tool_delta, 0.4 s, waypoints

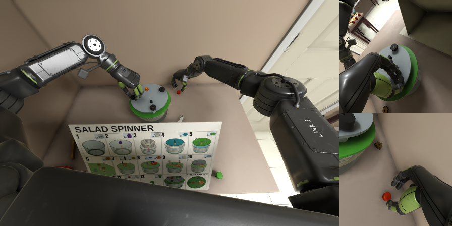R 54 519 524, 0 100 0, -75 0 66, 35, tips 15 22 125, 24 72 126, 6 72 125, -10 40 66, -21 39 60. L -162 422 374, 0 100 1, -95 0 31, 17, tips 16 -31 125, 25 -64 126, 6 -62 125, -10 -43 56, -22 -42 51. Base. Head 9 56. Camera 564, 0 83 56, 100 0 0

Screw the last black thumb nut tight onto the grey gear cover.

R500500500500500500501t500500500i500501500m500500500r500500500l501500500 L500500491500500500485t502487496i498510497m500504499r500500500l500500500 B500500500
